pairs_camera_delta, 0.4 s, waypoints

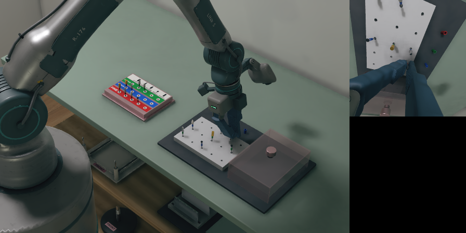R 158 43 1556, 16 79 60, 68 -53 51, 4. Camera 1081, 1 -77 -64

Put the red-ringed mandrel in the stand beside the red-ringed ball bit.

position x=-1 y=-32 z=-25 rotation rx=+0.4 ry=-0.5 rz=+0.6 grip=-4
